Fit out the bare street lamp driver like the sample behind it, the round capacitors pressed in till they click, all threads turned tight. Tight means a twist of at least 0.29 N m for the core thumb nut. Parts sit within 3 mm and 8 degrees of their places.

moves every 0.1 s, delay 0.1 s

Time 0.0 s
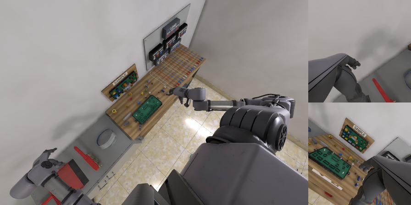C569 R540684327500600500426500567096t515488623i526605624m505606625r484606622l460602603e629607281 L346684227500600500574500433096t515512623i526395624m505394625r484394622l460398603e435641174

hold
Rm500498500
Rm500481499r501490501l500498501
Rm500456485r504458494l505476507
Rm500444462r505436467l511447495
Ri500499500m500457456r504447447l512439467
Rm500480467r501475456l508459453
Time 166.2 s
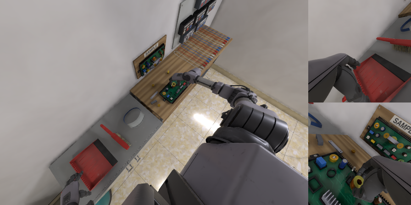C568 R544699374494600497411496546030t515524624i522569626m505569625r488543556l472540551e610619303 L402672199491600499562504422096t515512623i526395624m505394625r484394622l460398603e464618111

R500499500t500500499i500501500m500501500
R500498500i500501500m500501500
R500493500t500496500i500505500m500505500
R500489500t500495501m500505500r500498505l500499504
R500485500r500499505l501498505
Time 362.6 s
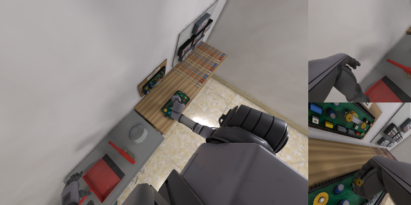C568 R544727338500600499518501598017t515530624i522561625m505562626r488543556l472540551e587649254 L404673198491600499563504422096t515512623i526395624m505394625r484394622l460398603e467620110

R502500500500561499500
R502500500500561499500
R502500500500562499500t500512497i500496499
R502500499500561499500t500514496i500495498
R501500499499562500500
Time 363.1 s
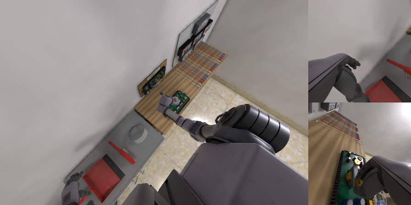C568 R544727339499600501596501527016t515530624i522560625m505562625r488543555l472540550e564652267 L404673198491600499563505422096t515512623i526395624m505394625r484394622l460398603e467620110

R501500499499561500500t501514496
R501499499499550499500
R500499499499526499500
Rt501512497i500496499
Rt501509497i500497499m500493497
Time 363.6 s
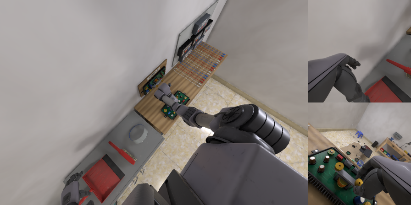C568 R544727338501600500581500442016t514530624i522561625m505562626r488543555l472540550e556648286 L404673198491600499563504422096t515512623i526395624m505394625r484394622l460398603e467620110

Rt501511497m500492497
R500500499t500506498i500498499m500495498
R500500499500497501500t500501500i500499500m500499500
R500500499500488501500t500499500i500501500m500501500
R500500500500474500500
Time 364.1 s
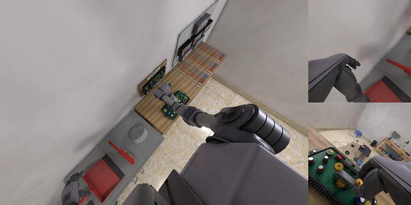C568 R544727338500600500581500442018t514529624i522561625m505562626r488543555l472540550e556648286 L404673198491600499563504422096t515512623i526395624m505394625r484394622l460398603e466620110

R499500500500460500500t499500500i500501500m500501500
R499501500500448500500t499500500i500501500m500502500
R500500500501441500500t499496500i500504500m500505500
R499500500501437500500t500495500i501507500m500506500r500498505l500498504
R499500500501437500500t501496500r500497506l501497505
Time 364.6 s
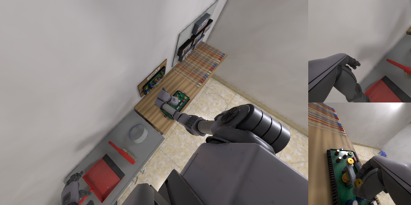C568 R544727338500600499599500511023t514527625i522563625m505565626r488543555l472540550e561652271 L404673198491600499563504422096t515512623i526395624m505394625r484394622l460398603e467620110

R499500500501436500500t501499500r500497507l501498506
R499500499501437500500t501501500r500499506l500499505
R499499500501437501500l500500504
R495499502500437502500m500502500r500501503
R497500500500439501500
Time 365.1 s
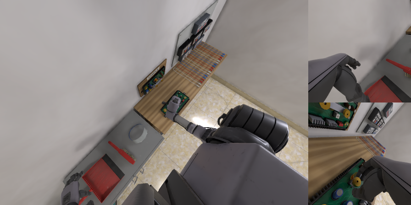C569 R544727338501600499533500594031t515524625i523570625m505568625r489539565l473538558e583650255 L405673198491600498563504422096t515512623i526395624m505394625r484394622l460398603e466620110

R500500498501441501500i500499500m500502500
R500499499501448501500
R499499500501454501500m500503501
R500498500500457501500m500501500
R501498500500456501500m500499500
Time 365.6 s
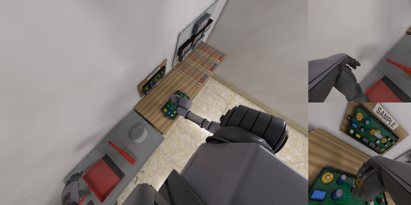C568 R544727338501600500442501581031t515524625i522569625m505570625r489540566l473538559e601642261 L404673198491600499563504422096t515512623i526395624m505394625r484394622l460398603e466620110

R500498500500456501500m500499500
R499499500500455500500
R500499500500453500500
R500498500500450501500
R500498501500446501500
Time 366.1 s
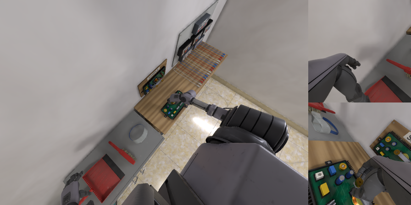C568 R544728337501600500401501515030t515524625i522569625m505569625r489540566l473538559e607636280 L404673198491600499563504422096t515512623i526395624m505394625r484394622l460398603e466620110

R499498501500440501500
R500498501499438501500
R500499500499436500500
R499499502500437500500
R496499504500437500500t494500499
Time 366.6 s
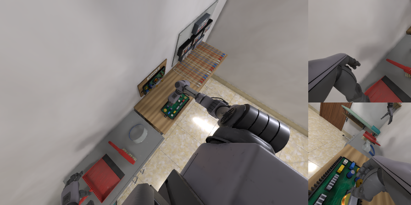C569 R545727337500600500437500422030t520524625i522569625m505569625r489540566l473538559e588640295 L405673198491600498563504422096t515512623i526395624m505394625r484394622l460398603e467620110

R494499505500437500500t491498500
R491499504500440501500
R498500500500461499500
R502500500500485499500
Rt501500500
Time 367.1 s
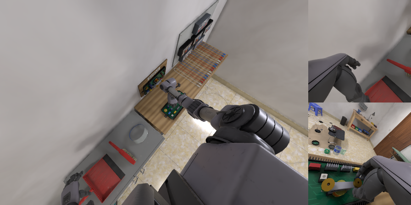C568 R544727337499600499530500404030t514524624i522569625m505569625r489540566l473538559e563645295 L404673198491600498563504422096t515512623i526395624m505394625r484394622l460398603e467620110

hold
Rt501502500i500499500m500498500
R500500499500502500500t500505500i500496500m500495500
R500500500500504500500
R501500500500507500500t500505500i500496500m500495500
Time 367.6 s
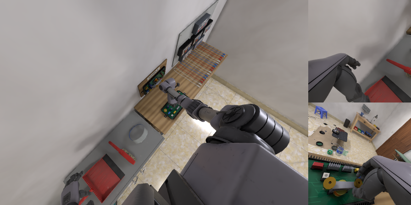C568 R544727338500600500531500405027t515526624i522568625m505568625r489540566l473538559e562645295 L404673198491600499563504422096t515512623i526395624m505394625r484394622l460398603e467620110

R500500500500510500500t500499500i500496500m500495500
R500500499500519500500i500496500m500495500
R500501499501530500500i500496500m500495500
R501501500501544500500i500496500m500500499
R501500501500555500500t500502500i500501500m500499499
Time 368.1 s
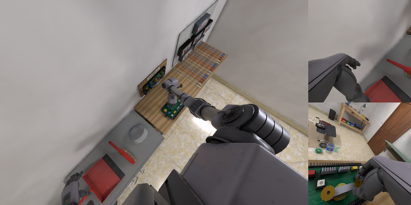C568 R544727337500600500503500400021t515526625i522562625m505561626r489540566l473538559e568644297 L404673198491600499563504422096t515512623i526395624m505394625r484394622l460398603e466620110

R500499501500561501500t501508498i500498499m500496498r500500499
R501499500500562501500t503514497i500495498m500493498r500500497l500500498
R503500498500562501500t506517496i499492498m500492498
R502500499500561501500m500494498r500500497l500500497
R501500498500558501500t504513497r500500497
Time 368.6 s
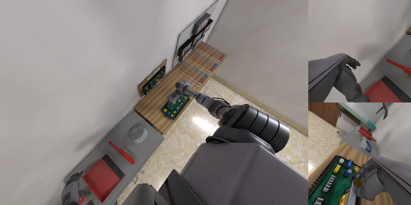C568 R544727338501600501415501447017t512529624i522563625m505559625r489540564l473538558e596638293 L404673198491600499563504422096t515512623i526395624m505394625r484394622l460398603e466620110

R501501497500555501500i499492497l500500498
R501501497500551501500t503512497r500500497l500500498
R500501497501547501500
R500500497501543501500r500501497l500501498
R499500497501542501500
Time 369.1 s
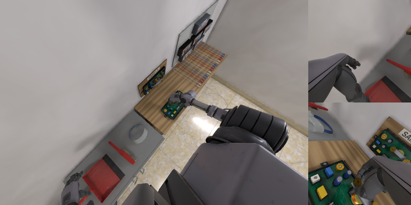C568 R544727338501600499408501539016t512530624i522563625m505558625r489540560l473538555e608637275 L404673198491600499563504422096t515512623i526395624m505394625r484394622l460398603e466620110

R498500498501542500500t503511497m500494497r500501498l500501498
R498500498501542500500
R498500498501545500500r500501498l500501498
R498500499501548500500
R497500500501553500500
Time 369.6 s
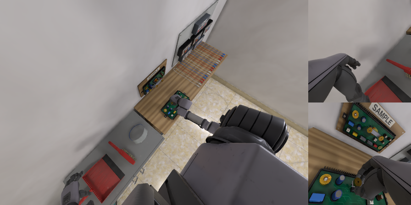C568 R544727338500600499461501592016t512530624i522563625m505558625r488542557l473539552e599644258 L405673198491600499563504422096t515512623i526395624m505394625r484394622l460398603e467620110

R497500500501558499500
R498500501501561499500
R498500501501562499500t502512496m500495498r500501500l500501499
R499500501500562499500
R501500499500563499500t505513497i500494499
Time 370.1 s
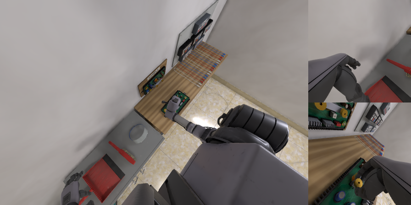C568 R544727339499600500558501582017t510529624i522562625m505560625r488542556l472540551e577651257 L404673198491600499563505422096t515512623i526395624m505394625r484394622l460398603e467620110

R500500499500561499500
R500500499499562499500
R500500499499562500500
R500501500499561500500
R500500500499551500500
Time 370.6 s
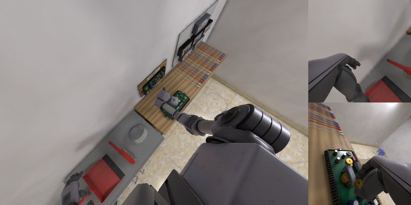C568 R544727338499600501599501484017t511529624i522561625m505560625r488543556l472540550e559651276 L404673198491600499563505422096t515512623i526395624m505394625r484394622l460398603e467620110

R500499500499527500500
R500500500499509500500
Rt503511497i500496499
R500500501t502509498i500498499m500494498
hold
